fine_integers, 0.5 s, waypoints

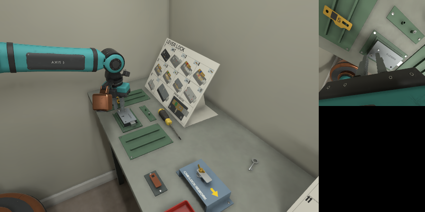R 698 -290 55, 0 0 -100, 34 -94 0, 22. Camera 189 -865 574, 68 47 -57, 56 -83 -2
69799,-28955,5531,-30917,-5429,37,2232

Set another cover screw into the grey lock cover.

70125,-29433,5809,-22122,-22308,-7,2232
